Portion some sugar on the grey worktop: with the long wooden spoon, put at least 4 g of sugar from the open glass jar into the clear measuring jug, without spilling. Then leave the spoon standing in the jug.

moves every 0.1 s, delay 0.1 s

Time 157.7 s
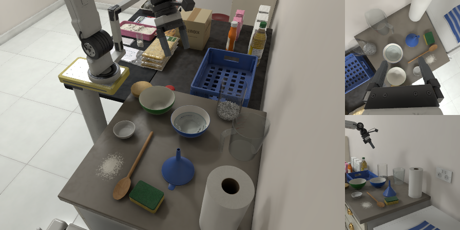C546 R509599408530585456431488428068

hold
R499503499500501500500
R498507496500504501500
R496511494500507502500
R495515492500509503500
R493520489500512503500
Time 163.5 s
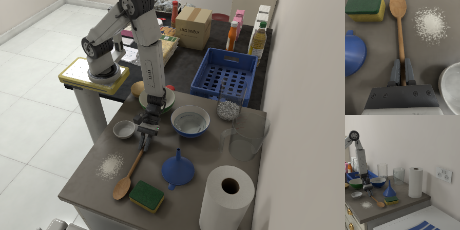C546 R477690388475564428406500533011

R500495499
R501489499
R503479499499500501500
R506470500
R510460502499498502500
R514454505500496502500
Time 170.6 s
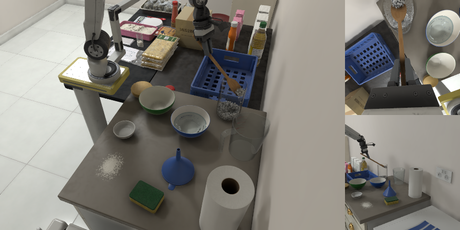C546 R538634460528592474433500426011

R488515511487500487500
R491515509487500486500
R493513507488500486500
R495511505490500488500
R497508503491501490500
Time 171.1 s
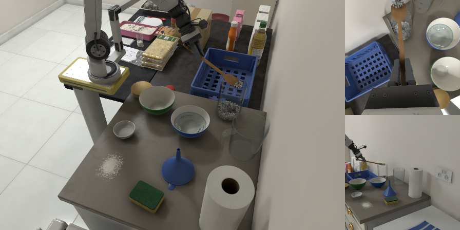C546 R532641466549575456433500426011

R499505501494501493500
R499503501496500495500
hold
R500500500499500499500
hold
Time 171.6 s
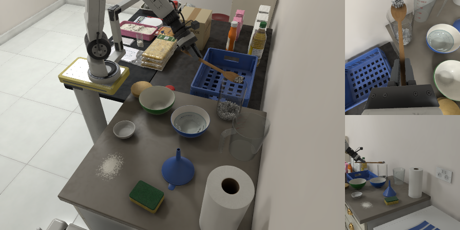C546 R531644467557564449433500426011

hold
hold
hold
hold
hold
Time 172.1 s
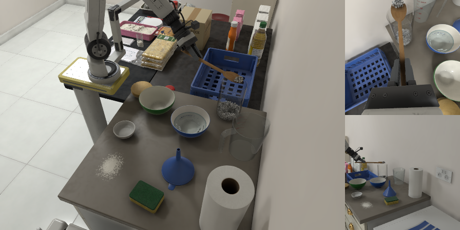C546 R531644467557564448433500426011

R501500497
R502500494500501499500
R504499489500503499500
R505499484500504499500
R508499477501505499500
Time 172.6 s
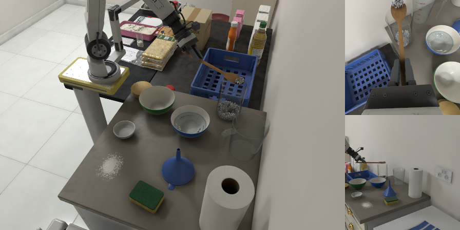C546 R532644464557563447432501427011

R511499472501506498500
R513500466501507498500
R513502463501508499500
R514503461500509499500
R515504462499509499500
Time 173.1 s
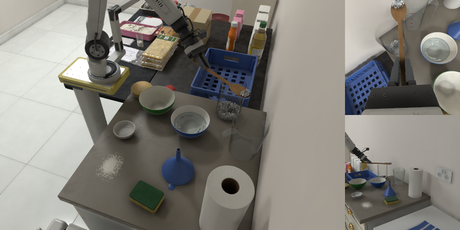C546 R538644448552563442424504436011

R514505464500508500500
R512505468500507500500
R510505474500505500500
R508505479499504500500
R506503486499503500500
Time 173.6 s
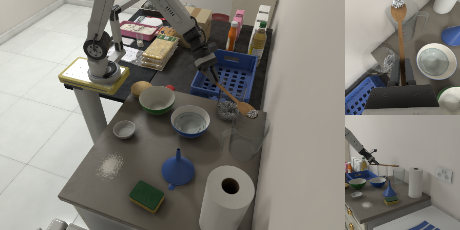C546 R545647431544563436416504446011

R504502491
hold
hold
hold
R500498500502500501500
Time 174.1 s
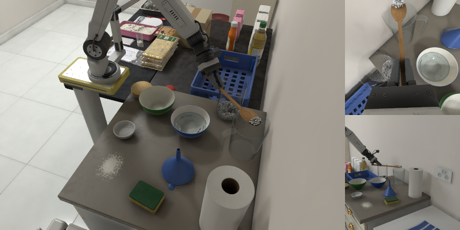C546 R547648426542563434414504449011

R500496500504500502500
R501494499507501503500
R501493497509501505500
R502490496511500507500
R503488495513500508500
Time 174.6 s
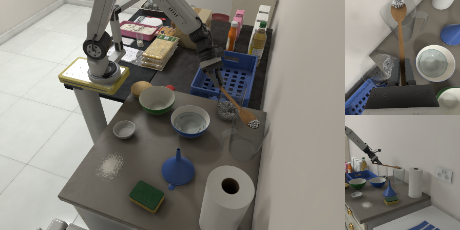C546 R547645426537572442414504450011

R505488494514500508500
R505488492515500508500
R506489490515500509500
R507490488516500509500
R509491486516499509500
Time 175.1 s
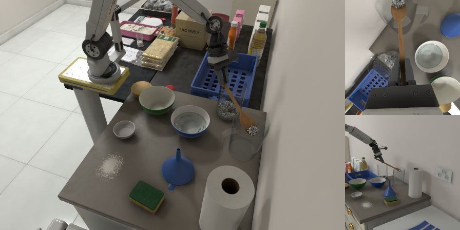C546 R550639421524590463413503451011

R510492485517499509500
R510495483517499509500
R510498482517500509500
R511501481516500510500
R511504481516500510500
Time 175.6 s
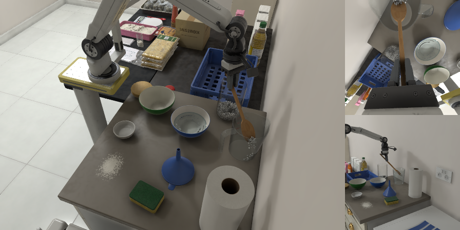C546 R555636413508599493412504452011

R511508481515500509500
R510512482514500508500
R508515486510500506500
R505515491505500503500
R503512495501500500500
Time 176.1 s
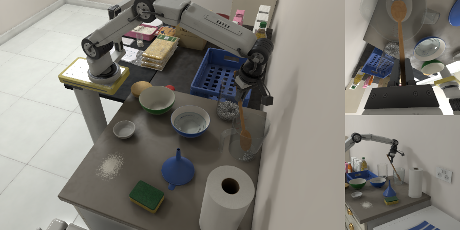C546 R560642404493598517412502452011

R501509499498500498500
R500506501497500498500
R500504501497500499500
R500503500498500499500
hold
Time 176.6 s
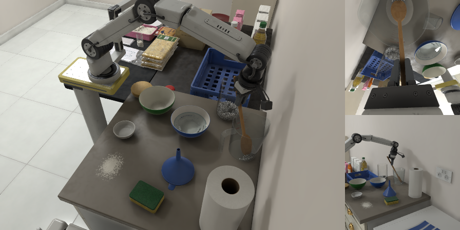C546 R561646404495599513412503452011

hold
R499500500500500500517
hold
hold
hold
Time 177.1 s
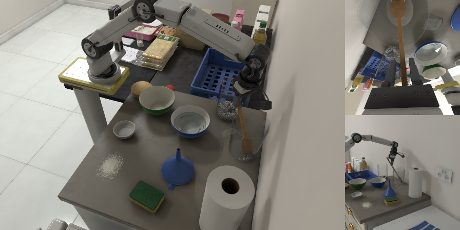C546 R560646404496599513412503452028

R500499500500500500515
R500496500
R500491500499500500507
R499482500497501499500
R498473500495501497508
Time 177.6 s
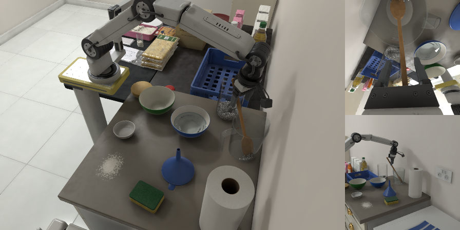C546 R560643404496599512412502452050

R495464500491500495500
R493458500486500493506
R492457501484500492500
R491459501484500491503
R492466501485500492500
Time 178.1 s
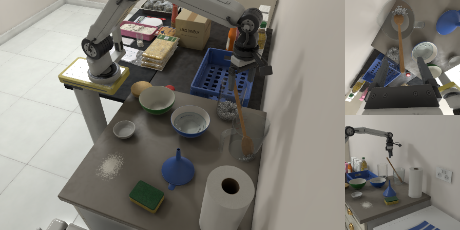C546 R557621404509599488412503452067

R493473502488501494500
R495481501491501496500
R497487500494500497500
R499494500
hold
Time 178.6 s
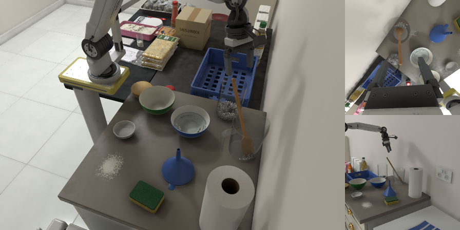C546 R554612404517595474412502452067

R500500500
hold
hold
hold
hold
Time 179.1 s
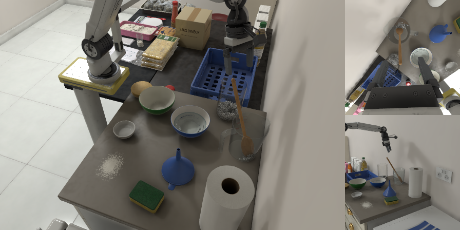C546 R554612404517595474412502452067

hold
hold
hold
hold
hold
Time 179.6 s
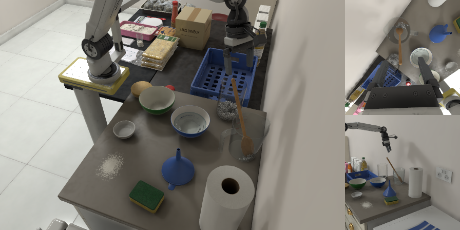C546 R554612404517595474412502452067

hold
hold
hold
hold
hold
hold
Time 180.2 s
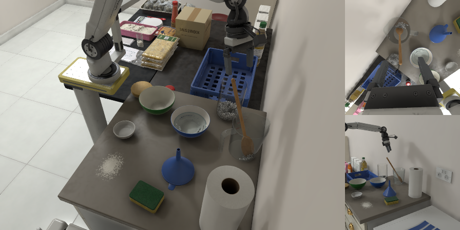C546 R554612404517595474412502452067

hold
hold
hold
hold
hold
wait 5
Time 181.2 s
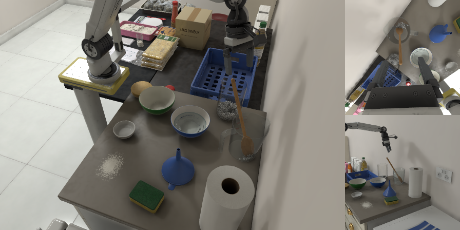C546 R554612404517595474412502452067

hold
hold
hold
hold
hold
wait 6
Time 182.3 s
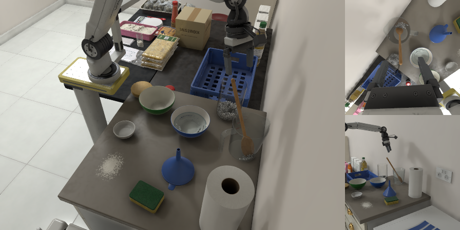C546 R554612404517595474412502452067

hold
hold
hold
hold
hold
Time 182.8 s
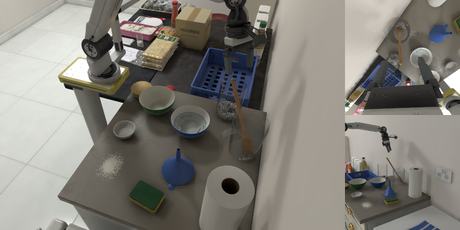C546 R554612404517595474412502452067

hold
hold
hold
hold
hold
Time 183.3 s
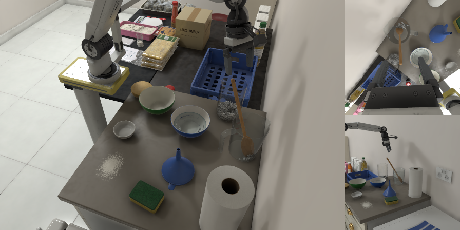C546 R554612404517595474412502452067

done
